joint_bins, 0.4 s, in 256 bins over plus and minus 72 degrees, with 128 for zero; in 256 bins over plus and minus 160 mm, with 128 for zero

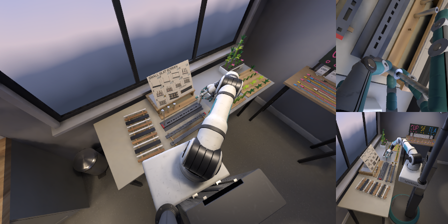R joints 52 78 50 33 72 -58, 552 -425 159, 26 51 -82, 96 -22 16, 14, tips 0 -14 146, 100 -32 140, 9 14 148, -9 12 146, -92 -30 144. Torso joints 861. Base. Camera 7 154 1015, 50 -22 -83, -41 -91 0

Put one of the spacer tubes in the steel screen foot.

129 148 106 130 132 128 0 128 128 128 127 128 128 128 128 128 128 128 128 130 129 129 128 128 128 128
